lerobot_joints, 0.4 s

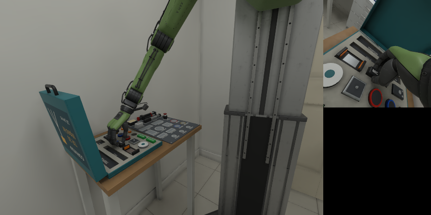R joints -41 45 62 9 51, 144 -548 837, -1 -9 -100, 97 -24 1, 21, tips 15 28 124, 23 64 125, 7 64 125, -10 41 57. Torso joints 931. Base. Camera 580 -84 1159, -85 -46 -27, -46 89 -6
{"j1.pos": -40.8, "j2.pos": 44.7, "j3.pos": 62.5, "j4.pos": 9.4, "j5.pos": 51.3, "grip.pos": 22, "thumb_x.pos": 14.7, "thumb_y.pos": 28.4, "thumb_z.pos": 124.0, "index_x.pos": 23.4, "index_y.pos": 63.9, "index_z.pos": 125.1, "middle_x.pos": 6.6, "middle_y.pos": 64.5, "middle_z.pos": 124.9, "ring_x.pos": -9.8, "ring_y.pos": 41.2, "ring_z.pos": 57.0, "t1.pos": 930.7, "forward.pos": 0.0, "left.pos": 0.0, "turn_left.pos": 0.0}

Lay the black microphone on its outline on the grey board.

{"j1.pos": -46.5, "j2.pos": 49.9, "j3.pos": 69.8, "j4.pos": 4.7, "j5.pos": 59.8, "grip.pos": 6, "thumb_x.pos": 16.7, "thumb_y.pos": 48.2, "thumb_z.pos": 117.5, "index_x.pos": 22.0, "index_y.pos": 53.8, "index_z.pos": 121.8, "middle_x.pos": 6.1, "middle_y.pos": 55.7, "middle_z.pos": 121.7, "ring_x.pos": -10.3, "ring_y.pos": 42.5, "ring_z.pos": 55.9, "t1.pos": 930.8, "forward.pos": 0.0, "left.pos": 0.0, "turn_left.pos": 0.0}
